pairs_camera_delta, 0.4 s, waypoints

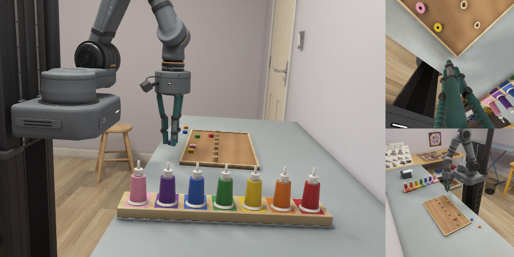R -62 33 1048, -3 98 22, 99 6 -12, 18. Base. Camera 335, 5 -97 -22

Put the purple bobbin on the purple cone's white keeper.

position x=+5 y=-50 z=-81 rotation rx=-0.7 ry=+14.6 rz=+3.9 grip=-6 | base forward=+0 left=+0 turn_left=+0.0
